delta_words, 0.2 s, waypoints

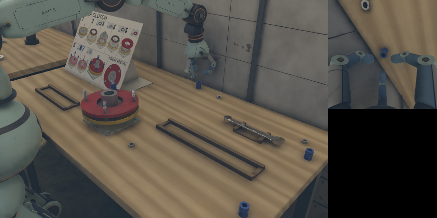R 141 482 1174, 13 99 8, -96 11 24, 40, tips 0 -28 133, 24 14 133, -24 14 133. Base. Camera 544, 0 48 88, 100 0 0

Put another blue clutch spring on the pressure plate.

R right 3 down 9 away 2 tipaway 0 open 1t500500500i500500500m500500500 B500500500
